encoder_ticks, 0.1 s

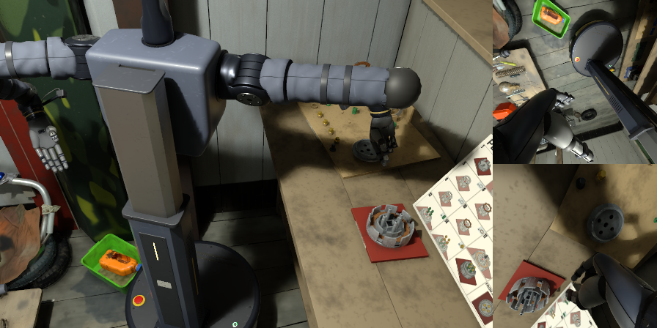R joints 29 99 -61 106 74 -81 -3, 218 -593 917, -79 -39 -47, 51 0 -86, 8, tips 15 30 124, 16 63 126, 6 44 74, -10 40 67, -21 39 60. L joints 75 123 -126 118 106 -82 37, 11 377 912, -63 -77 -9, -1 -11 99, 96, tips 15 12 123, 21 -106 124, 4 -106 125, -13 -107 122, -28 -104 102. Torso joints 730. Base. Camera -802 -437 1798, 70 19 -69, 25 -97 -1
2382,3175,1358,3254,2894,1125,2015,8,15,30,124,16,63,126,6,44,74,-10,40,67,-21,39,60,2901,3442,618,3396,3250,1120,2469,96,15,12,123,21,-106,124,4,-106,125,-13,-107,122,-28,-104,102,730,0,0,2048

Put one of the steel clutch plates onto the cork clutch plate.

2411,3173,1387,3241,2913,1173,1986,8,15,30,124,15,64,126,6,43,73,-10,40,67,-21,40,59,2901,3442,618,3396,3250,1120,2469,96,15,12,123,21,-106,124,4,-106,125,-13,-107,122,-28,-104,102,730,0,0,2048
